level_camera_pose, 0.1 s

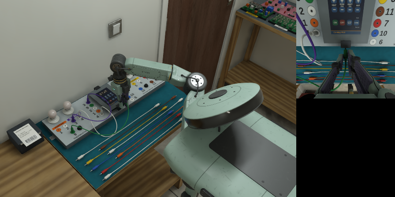R -74 1165 1135, 8 99 -8, 71 0 71, 12. Base. Camera 2112, 3 70 71, 100 -5 0
R482791534508599492571500571012 B500500500

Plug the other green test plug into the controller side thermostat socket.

R480791535502600499571500571009
